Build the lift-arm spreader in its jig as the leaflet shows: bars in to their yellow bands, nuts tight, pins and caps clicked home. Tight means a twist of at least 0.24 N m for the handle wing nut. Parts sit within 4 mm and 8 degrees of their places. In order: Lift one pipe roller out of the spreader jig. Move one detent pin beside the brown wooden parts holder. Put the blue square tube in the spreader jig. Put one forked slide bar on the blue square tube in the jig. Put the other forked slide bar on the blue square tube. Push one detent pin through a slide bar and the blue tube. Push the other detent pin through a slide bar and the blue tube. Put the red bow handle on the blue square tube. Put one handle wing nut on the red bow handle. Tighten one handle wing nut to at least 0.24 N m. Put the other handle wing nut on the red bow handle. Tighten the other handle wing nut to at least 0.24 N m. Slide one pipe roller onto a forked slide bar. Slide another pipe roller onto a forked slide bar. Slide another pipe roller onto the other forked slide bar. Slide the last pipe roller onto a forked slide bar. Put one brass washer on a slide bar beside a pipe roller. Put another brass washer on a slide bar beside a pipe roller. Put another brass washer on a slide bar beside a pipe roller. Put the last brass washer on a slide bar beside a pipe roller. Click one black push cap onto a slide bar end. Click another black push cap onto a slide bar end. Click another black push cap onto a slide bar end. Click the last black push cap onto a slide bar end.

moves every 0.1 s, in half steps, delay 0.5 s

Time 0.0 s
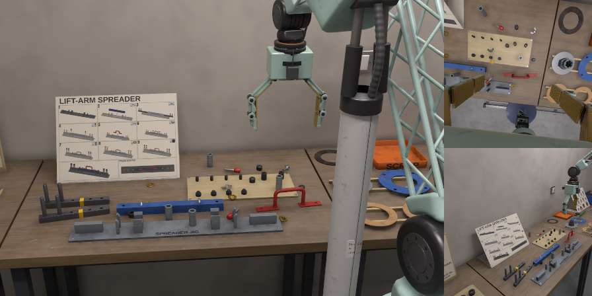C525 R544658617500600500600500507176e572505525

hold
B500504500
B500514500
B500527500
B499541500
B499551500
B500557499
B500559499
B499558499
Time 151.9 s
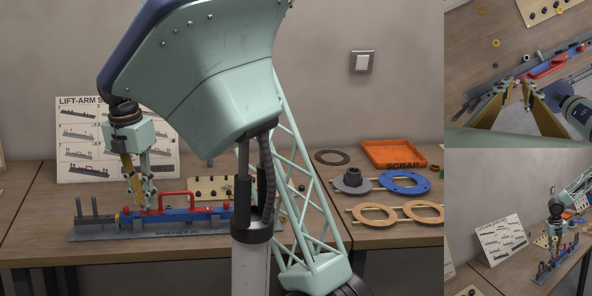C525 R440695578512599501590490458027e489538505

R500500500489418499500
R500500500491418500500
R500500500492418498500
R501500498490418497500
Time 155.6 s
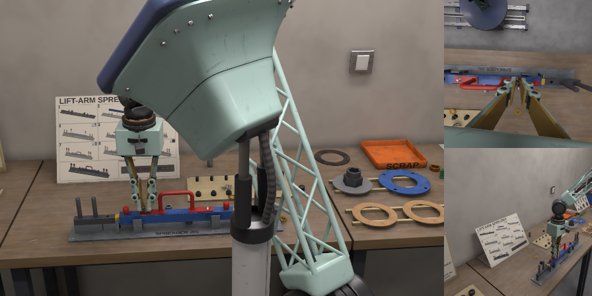C525 R441699578499600499400499509007e494537507

R497500501500582500500
R499500502500582500500
R499500502500582500500
R500500500500582500500
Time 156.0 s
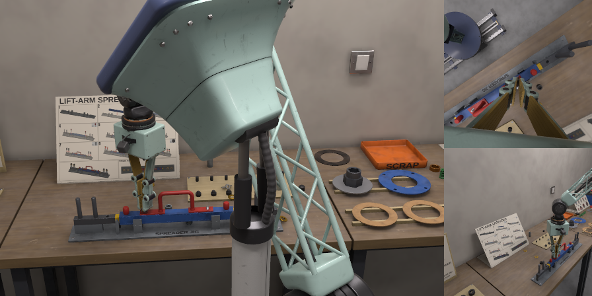C525 R441699578500600500424500565006e494537506

R500500500500582500500
R500500500500582500500
R499500502500582500500
R499500502500582500500
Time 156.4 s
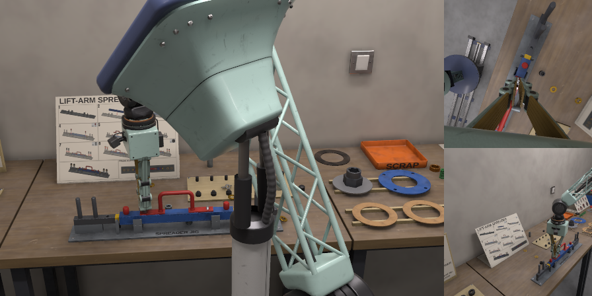C525 R441699578500600500475500597006e494537506

R499500502500582500500
R500500500500582500500
R500500500500582500500
R500500500500582500500
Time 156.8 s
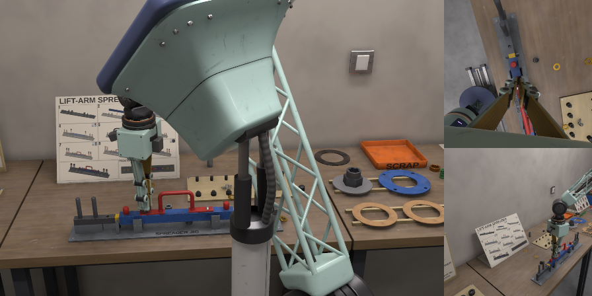C525 R441699578500600500534500594006e494537506

R500500500500584500500
R500500500500584500500
R500500500500582500500
R500500500500582500500
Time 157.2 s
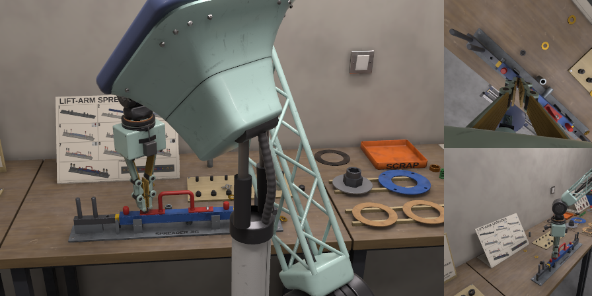C525 R441699578500600500582500557006e494537506

R500500500500582500500
R500500500500584500497
R500500500500584500497
R498502499500584500500
